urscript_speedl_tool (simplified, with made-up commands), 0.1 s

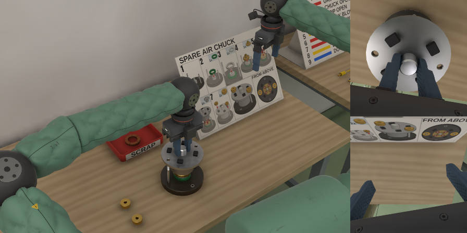R 304 741 1201, 0 100 0, 67 0 75, 110. L 17 854 883, 0 100 0, 82 0 57, 25. Camera 986, 0 64 77, 100 1 0

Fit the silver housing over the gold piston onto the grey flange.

right: speedl(in_tool([0.000, 0.000, 0.000, 0.00, 0.00, 0.00]), a=5)
right: rq_move(0)
left: speedl(in_tool([-0.004, -0.002, 0.028, 0.00, 0.00, 0.00]), a=5)
left: rq_move(221)
